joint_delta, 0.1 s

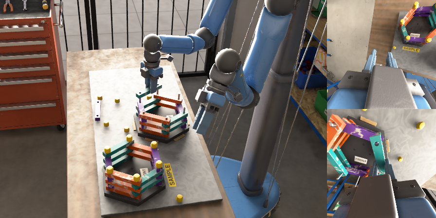R joints -30 20 90 0 -111 0, 487 17 1032, 0 -1 -100, 50 -86 1, 21. L joints 41 15 132 0 -114 -45, 425 516 1227, 41 36 -84, 1 -92 -39, 32. Torso joints 843. Base. Camera 743 1385 2020, -18 -76 -62, -98 19 4

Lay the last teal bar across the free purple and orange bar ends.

R500498494500508500479 B500500500
